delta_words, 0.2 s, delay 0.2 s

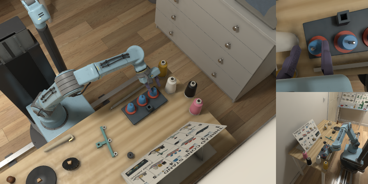R 54 1143 615, 39 77 -51, -80 0 -61, 45. Base. Camera 1228, -1 88 47, 100 1 0

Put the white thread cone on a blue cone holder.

R right 40 up 62 away 21 tipnear 1 open 23 B500500500
